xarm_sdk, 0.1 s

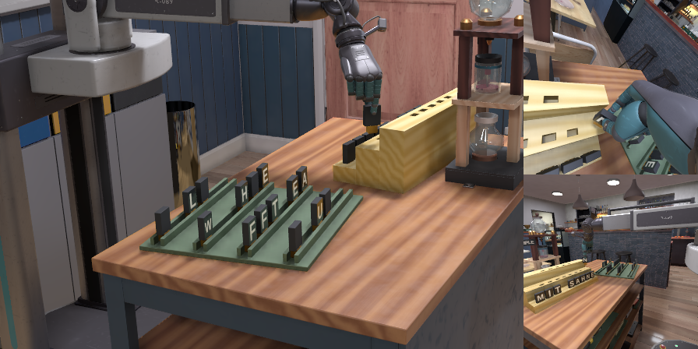R 739 -7 172, 2 9 -100, 62 -78 -5, 0, tips 15 40 121, 16 62 122, 7 32 71, -8 29 64, -17 31 57. Camera 1322 -1745 664, -42 85 -33, 90 42 -5
arm.set_servo_cartesian([739.5, -7.3, 172.3, -176.9, -4.2, 38.3])
arm.set_gripper_position(0)
arm.move_thumb(15.1, 39.6, 121.1)
arm.move_index(15.7, 62.3, 122.2)
arm.move_middle(6.9, 32.1, 71.0)
arm.move_ring(-7.6, 29.0, 64.3)
arm.move_little(-17.0, 31.0, 56.6)

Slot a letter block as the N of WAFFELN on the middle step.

arm.set_servo_cartesian([742.1, 18.9, 171.7, -177.8, -4.8, 60.4])
arm.move_thumb(17.0, 54.1, 115.2)
arm.move_index(17.7, 48.3, 118.3)
arm.move_middle(6.9, 31.8, 71.4)
arm.move_ring(-7.7, 29.2, 63.3)
arm.move_little(-16.6, 31.0, 57.5)
